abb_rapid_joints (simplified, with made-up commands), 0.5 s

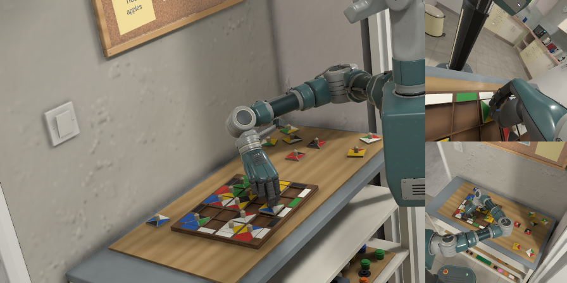R joints 73 61 -80 102 118 -83 -87, 424 -183 882, 0 0 -100, -56 83 0, 5, tips 15 35 124, 24 53 126, 6 56 125, -10 42 58, -22 41 52. Torso joints 652. Base. Camera 43 1323 1691, 30 -88 -37, -95 -26 -16
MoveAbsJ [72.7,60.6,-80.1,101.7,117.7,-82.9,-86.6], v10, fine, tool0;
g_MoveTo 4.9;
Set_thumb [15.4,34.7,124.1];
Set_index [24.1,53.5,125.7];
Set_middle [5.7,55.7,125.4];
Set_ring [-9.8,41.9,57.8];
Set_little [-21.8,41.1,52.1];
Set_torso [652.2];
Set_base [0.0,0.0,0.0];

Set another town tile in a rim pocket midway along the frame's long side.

MoveAbsJ [71.6,60.0,-80.4,100.9,117.0,-82.7,-88.2], v30, fine, tool0;
g_MoveTo 0.0;
Set_thumb [15.4,41.3,121.8];
Set_index [23.1,49.9,124.5];
Set_middle [6.3,51.4,123.6];
Set_ring [-9.9,42.1,57.7];
Set_little [-21.2,40.3,52.6];
Set_base [-0.2,0.0,0.0];
